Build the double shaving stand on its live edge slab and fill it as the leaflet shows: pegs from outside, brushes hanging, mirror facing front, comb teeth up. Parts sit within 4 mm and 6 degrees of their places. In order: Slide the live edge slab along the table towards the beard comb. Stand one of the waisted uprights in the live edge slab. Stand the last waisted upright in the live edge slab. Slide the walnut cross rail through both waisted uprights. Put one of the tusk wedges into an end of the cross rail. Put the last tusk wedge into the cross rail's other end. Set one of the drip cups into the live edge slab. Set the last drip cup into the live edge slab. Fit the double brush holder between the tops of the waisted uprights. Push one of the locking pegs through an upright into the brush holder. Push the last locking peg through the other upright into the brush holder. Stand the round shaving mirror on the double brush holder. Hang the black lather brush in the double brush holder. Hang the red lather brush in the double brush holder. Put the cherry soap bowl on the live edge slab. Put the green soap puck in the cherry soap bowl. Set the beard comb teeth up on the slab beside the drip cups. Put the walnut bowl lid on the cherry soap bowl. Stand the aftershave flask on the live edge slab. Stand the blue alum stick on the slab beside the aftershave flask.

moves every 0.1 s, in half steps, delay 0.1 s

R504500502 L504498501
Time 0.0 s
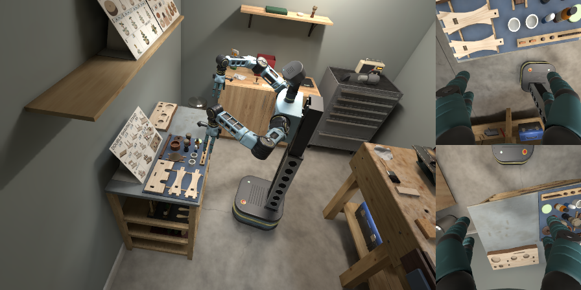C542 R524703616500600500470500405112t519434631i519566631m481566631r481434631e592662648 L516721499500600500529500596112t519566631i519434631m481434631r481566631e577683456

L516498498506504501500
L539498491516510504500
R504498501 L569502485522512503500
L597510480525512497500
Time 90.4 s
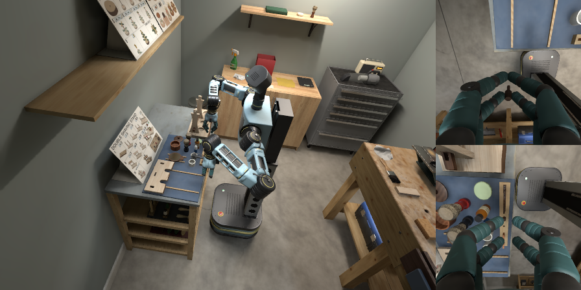C542 R513745555500600493600499492012t519486631i519514631m481514631r481486631e521697637 L514732449501600501514499599000t519506630i519493630m481487631r481512631e575704414

R479582400494506503500 L507500459e530490506
R481582413 L504498482
R484572433496504501500
R490558454496504501500
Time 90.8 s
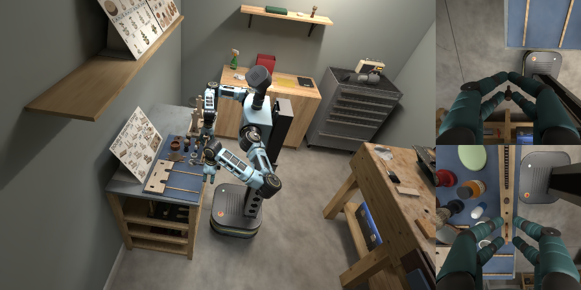C542 R509759537500600491599499489012t519486631i519514631m481514631r481486631e514702620 L515733442500600500510500600000t519506630i519493630m481487631r481512631e582703415

R495534475
hold
hold
hold
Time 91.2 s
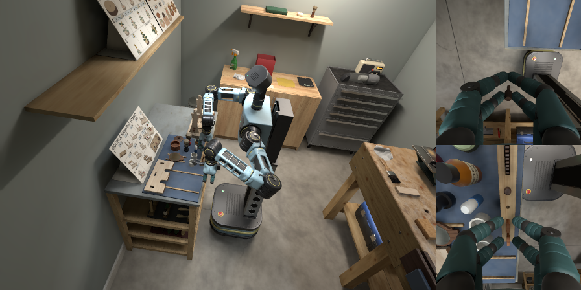C542 R507765532499600490599499487012t519486631i519514631m481514631r481486631e512706614 L515733442500600500510500600000t519506630i519493630m481487631r481512631e582703415

hold
R502500502500500502500
L501500504
R502500502
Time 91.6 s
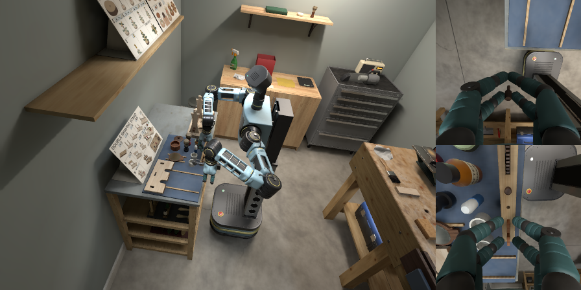C542 R507765532498599490599500487012t519486631i519514631m481514631r481486631e512706614 L515733442500600500510500600000t519506630i519493630m481487631r481512631e582703415

L503498504
hold
hold
hold
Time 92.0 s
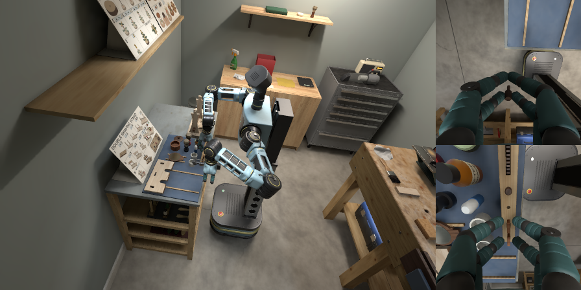C542 R507765532498599490599500487012t519486631i519514631m481514631r481486631e512706614 L515733442500600500510500600000t519506630i519493630m481487631r481512631e582703415

R502516502
R501532504
R503544506
R503544506498500500500
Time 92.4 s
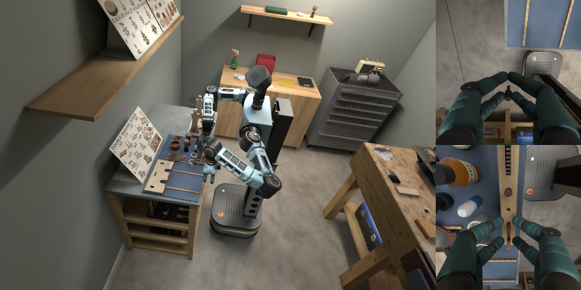C542 R507769533498599490599500487012t519486631i519514631m481514631r481486631e513707614 L515733442500600500510500600000t519506630i519493630m481487631r481512631e582703415

R503538504
R502532502
R502520500500500500500
R502510500
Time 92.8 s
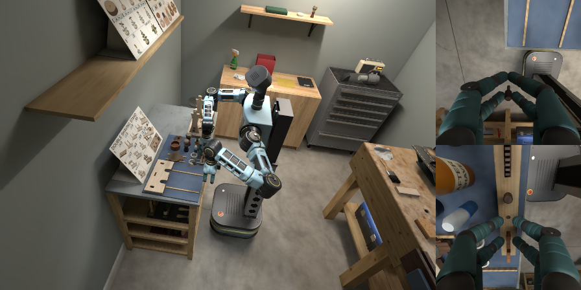C542 R507775533499599489599500487012t519486631i519514631m481514631r481486631e513711615 L515733442500600500510500600000t519506630i519493630m481487631r481512631e582703415

hold
Rt500505500i500495500m500495500r500504500
hold
Rt500505500i500495500m500495500r500504500
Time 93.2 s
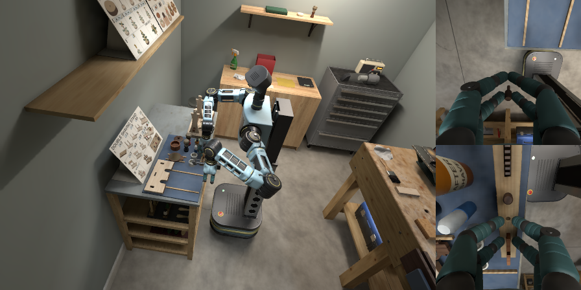C542 R507776533499599489599500487007t519488631i519512631m481512631r481487631e513711614 L515733442500600500510500600000t519506630i519493630m481487631r481512631e582703415

Rt500505500i500495500m500495500r500505500
Rt500505500i500495500m500499500r500500501
Rt500502499i500496498m500495498r500504498
R502496502t500508495i500485492m500483491r500516492
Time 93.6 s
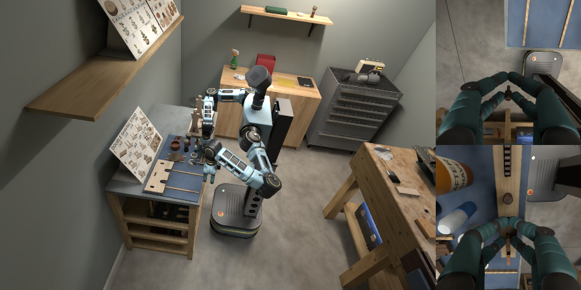C542 R507776533499599489599500487000t519493631i519507632m481510632r481489632e513711614 L515733442500600500510500600000t519506630i519493630m481487631r481512631e582703415

R502484502t500503498i500493496m500491496r500509496
R502468502t500501499i500497498m500495498r500504498
R502458502i500498499
R502458502
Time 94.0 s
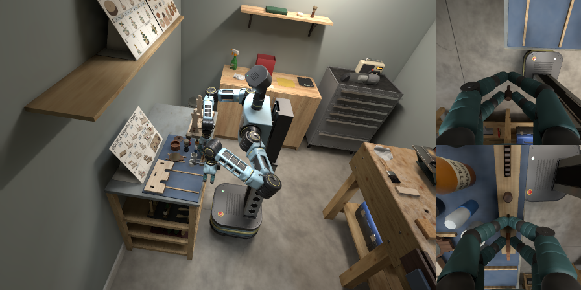C542 R507772533499599489599500487000t519493630i519506630m481509631r481489631e513709615 L515733442500600500510500600000t519506630i519493630m481487631r481512631e582703415

R502472502r500505498
hold
hold
R502498500
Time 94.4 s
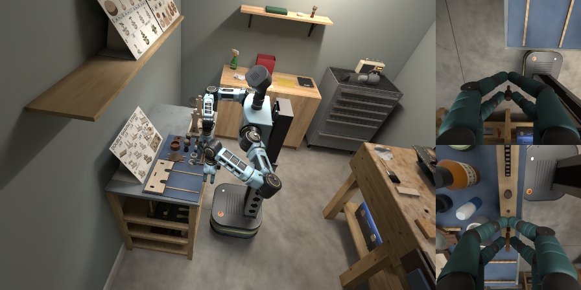C542 R507768533499599489599500487000t519493630i519506630m481509631r481489631e513708615 L515733442500600500510500600000t519506630i519493630m481487631r481512631e582703415

hold
R504494502
R507474507502500500500
R514448514
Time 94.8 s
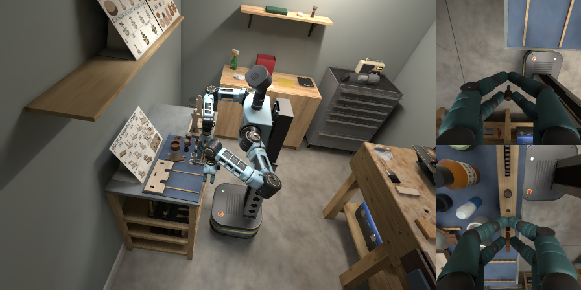C542 R508767533499599490599500487000t519493630i519506630m481509631r481489631e513707615 L515733442500600500510500600000t519506630i519493630m481487631r481512631e582703415

R521424537504500501500
R528412562506500501500
R529414590506500501500
R526424610508500501500
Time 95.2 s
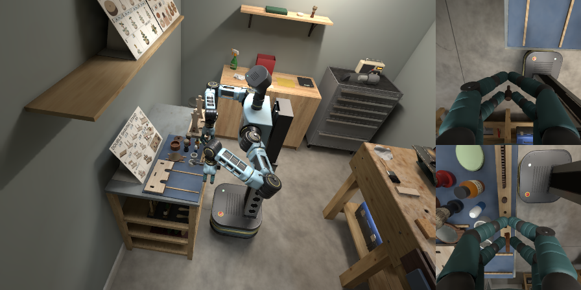C542 R512753542498600492599501487000t519493630i519506630m481509631r481489631e515700623 L515733442500600500510500600000t519506630i519493630m481487631r481512631e582703415

R524438624508500499500
R522448630508498499500
R519456634508498499500
R517462637510498497500
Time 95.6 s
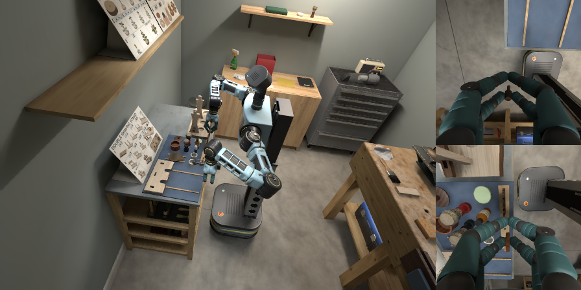C542 R515743562497600495599502488000t519493630i519506630m481509631r481489631e522696638 L515733442500600500510500600000t519506630i519493630m481487631r481512631e582703415

R514468639510500497500
R512472639508500497500
R510476640507500495500
R508480642
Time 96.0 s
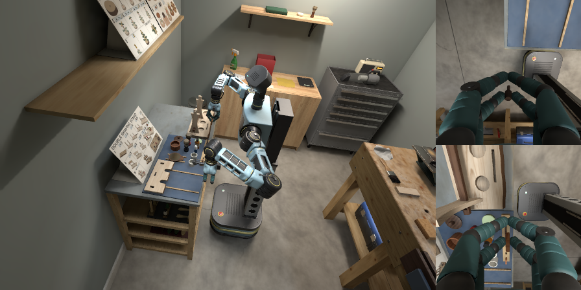C542 R518737589498600499599502488000t519493630i519506630m481509631r481489631e546695660 L515733442500600500510500600000t519506630i519493630m481487631r481512631e582703415

R506486644501500494500
R504490644499500496500
R500494643496500498500
R496498643
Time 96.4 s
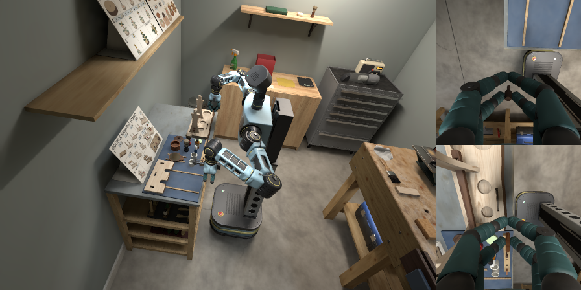C542 R518735614501600497599499488000t519493630i519506630m481509631r481489631e572696668 L515732442500600500510500600000t519506630i519493630m481487631r481512631e582703415

R490504644496500499500
R484510643496500501500
R474522640496500501500
R463534630498500502500
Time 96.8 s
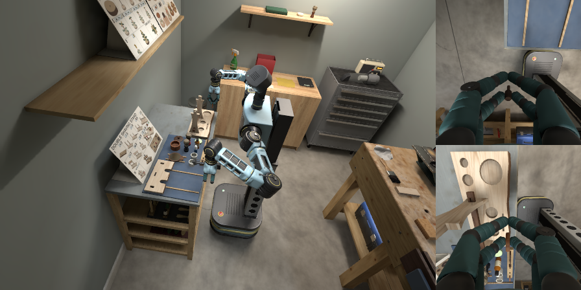C542 R516736636501600494599499488000t519493630i519506630m481509631r481489631e584696668 L515732442500600500510500600000t519506630i519493630m481487631r481512631e582703415

R444552608498500502500
R427566579496500503500 L500500500
R417576536
R416576497498500504500
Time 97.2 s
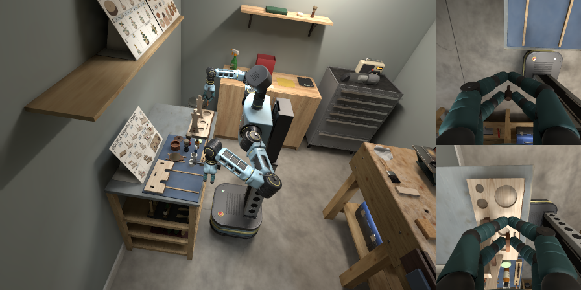C542 R506745654500599489599498489000t519493630i519506630m481509631r481489631e583697668 L515732442500600499510501600000t519506630i519493630m481487631r481512631e582703415

R431564473
R450546467499500504500
R473526476
hold
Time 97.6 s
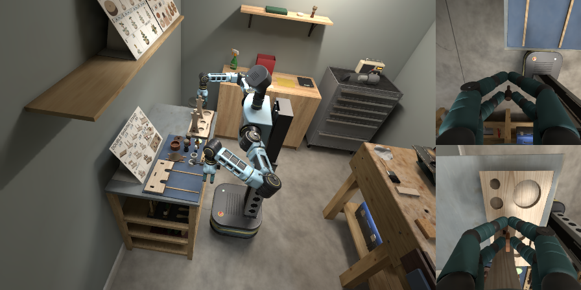C542 R494756651500599488599499489000t519493630i519506630m481509631r481489631e571700668 L515733442500600499510501600000t519506630i519493630m481487631r481512631e582703415

hold
hold
hold
hold
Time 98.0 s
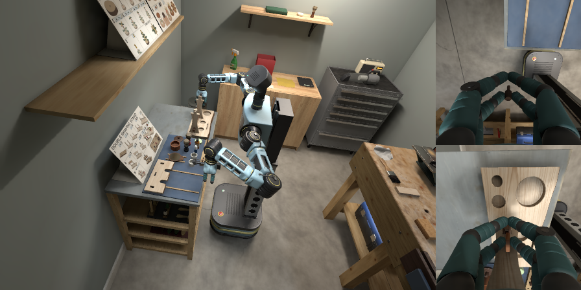C542 R493757650499599488599500489000t519493630i519506630m481509631r481489631e569700668 L515732442500600499510501600000t519506630i519493630m481487631r481512631e582703415

R502500500
R500504498498500502500
R500508498
R498512498
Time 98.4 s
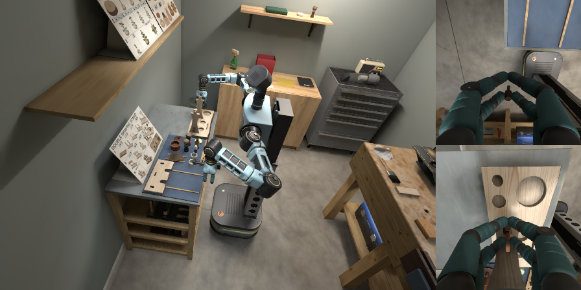C542 R493757649498599488599500489000t519493630i519506630m481509631r481489631e570700668 L515733442500600499510501600000t519506630i519493630m481487631r481512631e582703415

R498512498498500500500
R498512498
R500512498
R502512496
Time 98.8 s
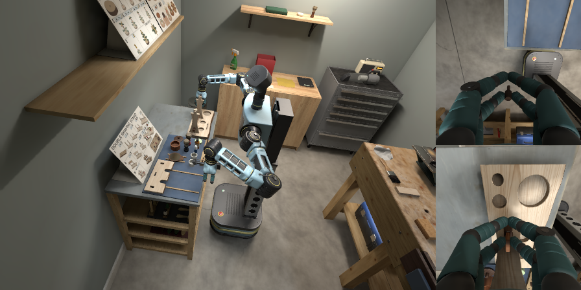C542 R492760649498599487599500489000t519493630i519506630m481509631r481489631e569701668 L515733442500600499510501600000t519506630i519493630m481487631r481512631e582703415

R502514496
R502514498
R502512498
R502512498
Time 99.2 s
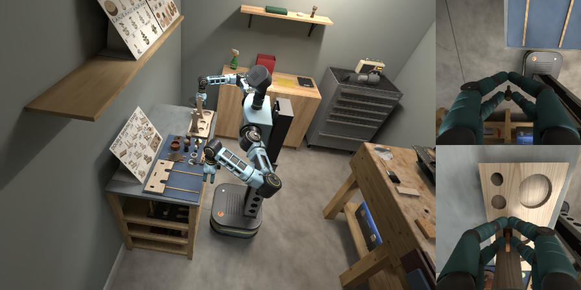C542 R492762649498599487599500489000t519493630i519506630m481509631r481489631e569701668 L515733442500600499510501600000t519506630i519493630m481487631r481512631e582703415

R502512498
R502510500
hold
hold
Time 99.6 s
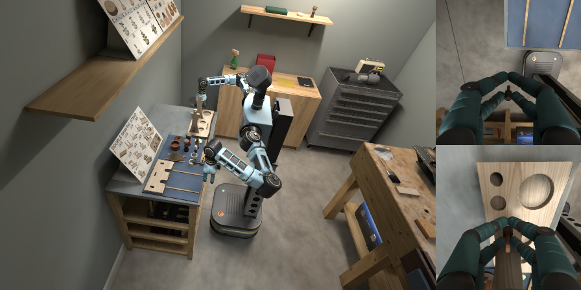C542 R493764649498599487599500489000t519493630i519506630m481509631r481489631e569702668 L515733442500600499510501600000t519506630i519493630m481487631r481512631e582703415

hold
hold
Rt500499500i500499499m500497499r500503499
Rt500496500i500504500m500502499r500499499
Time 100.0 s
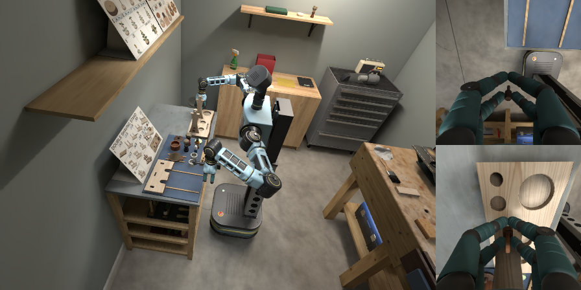C542 R492764649498599487599500489000t519493630i519506630m481509631r481489631e569702668 L515733442500600499510501600000t519506630i519493630m481487631r481512631e582703415

Rt500493501i500508501m500506500r500496500
Rt500493501i500509501m500507500r500496500
hold
R502498498
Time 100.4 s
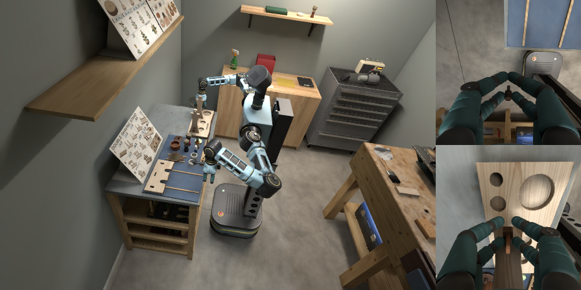C542 R492764649498599487599500489013t519485631i519514631m481515631r481485631e569702668 L515733442500600499510501600000t519506630i519493630m481487631r481512631e582703415

Ri500501500m500501500
hold
hold
R503478510
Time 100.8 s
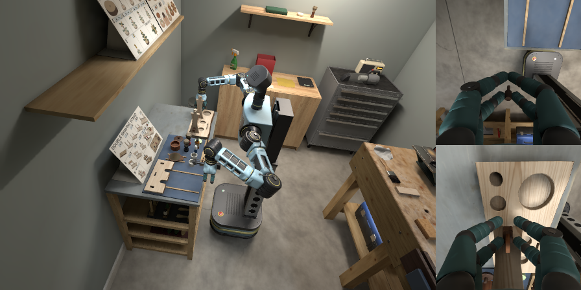C542 R493764649498599487599500489015t519484631i519515631m481516631r481485631e569702668 L515733442500600499510501600000t519506630i519493630m481487631r481512631e582703415

R503454521
R509432525
R517420522t500501500i500499500m500499500
R535404509t500504498i500494498m500494498r500505498
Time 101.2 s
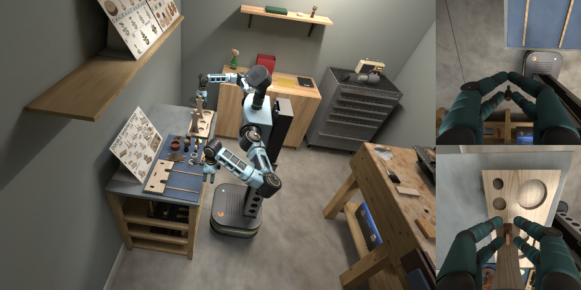C542 R494754652498599487599500489015t519485631i519515631m481516631r481485631e571700668 L515733442500600499510501600000t519506630i519493630m481487631r481512631e582703415

R553392493t500501500i500499500m500499500r500500501
R566384476t500503499i500495499m500496499r500504499
R571384463t500505498i500492497m500492497r500508497
R573392447t500499501i500502501m500501501r500500501
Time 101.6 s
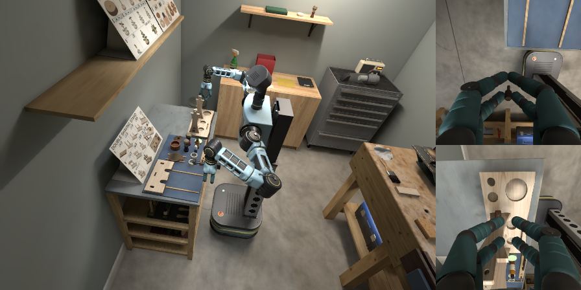C542 R502737650497599487599501489008t519487630i519511630m481512630r481487630e577697668 L515733442500600499510501600000t519506630i519493630m481487631r481512631e582703415

R571402431500500498500i500504501r500497501
R566422410
R558444391t500499500
R546472375
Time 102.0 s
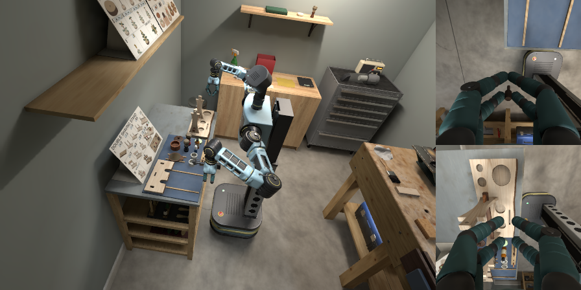C542 R514720637497599488599502488011t519486631i519513631m481513631r481487631e582695668 L515733442500600499510501600000t519506630i519493630m481487631r481512631e582703415

R533498365
R522522364498500498500
R511538364e413498487
R503550367e402500481
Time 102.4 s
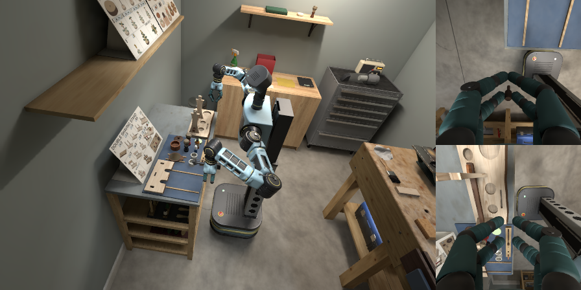C542 R519721610497599489599501488011t519486631i519514631m481514631r481486631e570695668 L515733442500600499510501600000t519506630i519493630m481487631r481512631e582703415

R499556369e391504472
R494562370e382508459
R490564372498500500500
R488568373
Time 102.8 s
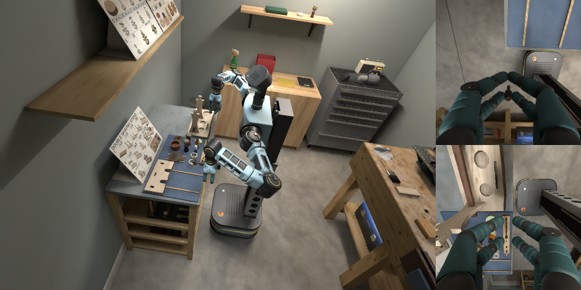C542 R518730590498599489599500488011t519486631i519514631m481514631r481486631e554695664 L515733442500600499510501600000t519506630i519493630m481487631r481512631e582703415

R488568375
R486570375
R486568375
R484568375498502502500
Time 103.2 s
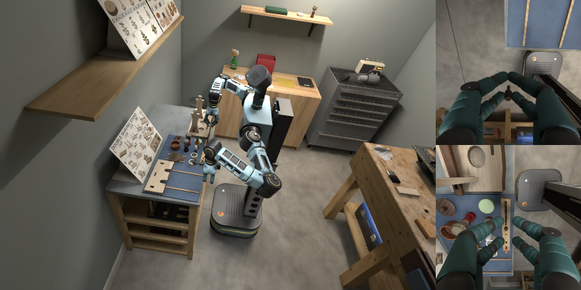C542 R514744566499599490599500488011t519486631i519514631m481514631r481486631e528700646 L515733442500600499510501600000t519506630i519493630m481487631r481512631e582703415

R484566375
R482566375
R482562375498500502500
R484558377
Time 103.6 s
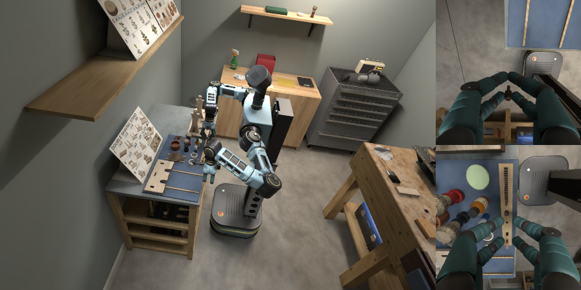C542 R510756543499600490599499488011t519486631i519514631m481514631r481486631e516706625 L515733442500600499510501600000t519506630i519493630m481487631r481512631e582703415

R485550383
R488540404
R493530429
R497518459
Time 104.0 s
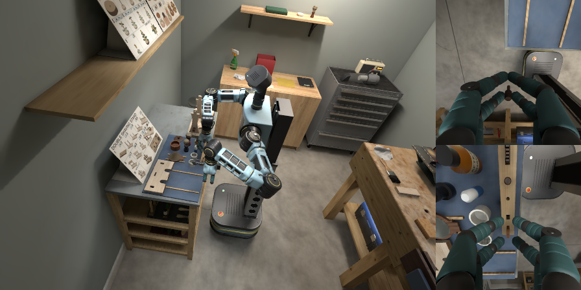C542 R506764525499600490599500488011t519486631i519514631m481514631r481486631e512710607 L515733442500600499510501600000t519506630i519493630m481487631r481512631e582703415

hold
hold
R502500500
hold
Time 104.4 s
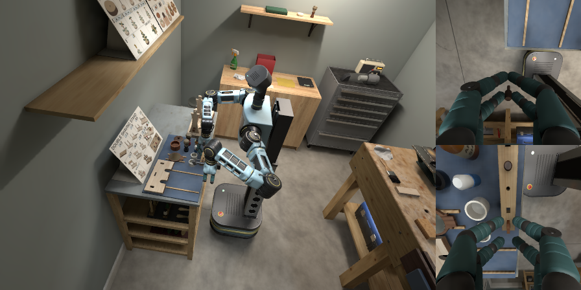C542 R506765523499599489599500488011t519486631i519514631m481514631r481486631e512710605 L515733442500600499510501600000t519506630i519493630m481487631r481512631e582703415

R502502500
R502516502
R502532502
R502542502
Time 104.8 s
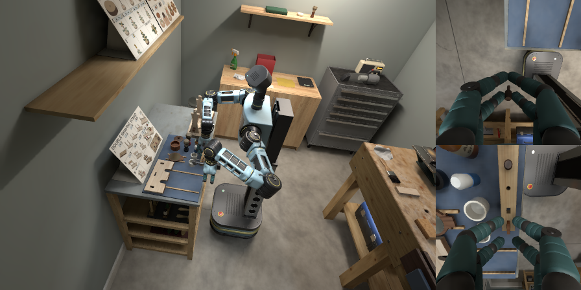C542 R506768523498599489599500488011t519486631i519514631m481514631r481486631e512711605 L515733442500600500510500600000t519506630i519493630m481487631r481512631e582703415

R502544502
R502540502
R502534502
R502520502
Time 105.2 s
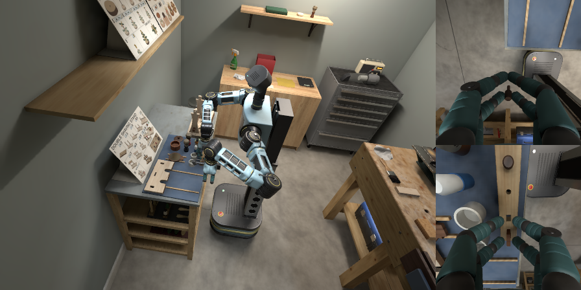C542 R506775523498599489599500488011t519486631i519514631m481514631r481486631e513715605 L515733442500600500510500600000t519506630i519493630m481487631r481512631e582703415

hold
R502502502
Rt500504500i500496500m500495500r500504500
hold
